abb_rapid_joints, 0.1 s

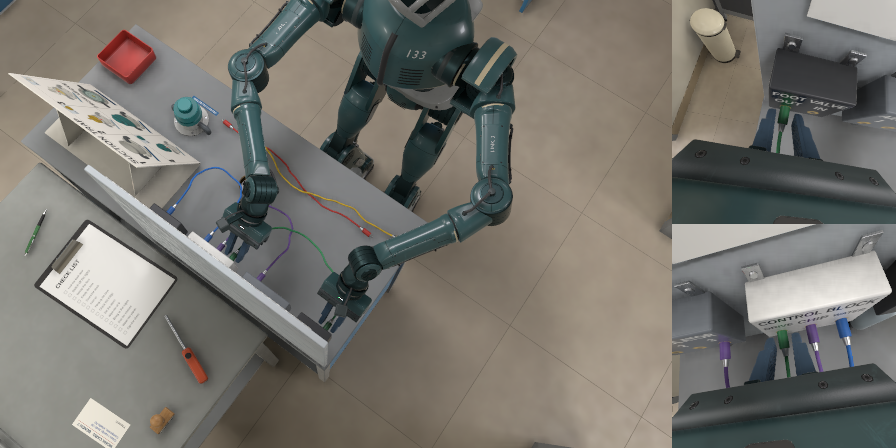R joints 86 7 -86 55 -125 66 53, 705 -39 1019, 62 0 -79, 2 -100 1, 23. L joints 98 34 -107 69 -105 50 43, 704 246 1020, 62 1 -79, -1 -100 -1, 24. Torso joints 425. Base. Camera 866 357 2431, -25 -16 -95, -59 81 2
T_ROB_R: MoveAbsJ [86.3,6.9,-86.2,54.7,-124.9,65.9,52.8], vmax, fine, tool0;
T_ROB_R: g_MoveTo 22.8;
T_ROB_L: MoveAbsJ [97.6,34.4,-107.0,68.8,-105.4,50.3,43.2], vmax, fine, tool0;
T_ROB_L: g_MoveTo 23.7;
Set_torso [425.3];
Set_base [0.0,0.0,0.0];

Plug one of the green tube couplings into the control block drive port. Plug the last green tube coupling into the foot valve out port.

T_ROB_R: MoveAbsJ [86.3,7.0,-86.1,54.7,-124.8,66.0,52.8], vmax, fine, tool0;
T_ROB_R: g_MoveTo 29.9;
T_ROB_L: MoveAbsJ [97.6,34.5,-107.0,68.9,-105.4,50.4,43.2], vmax, fine, tool0;
T_ROB_L: g_MoveTo 30.0;
Set_base [0.1,0.0,0.0];
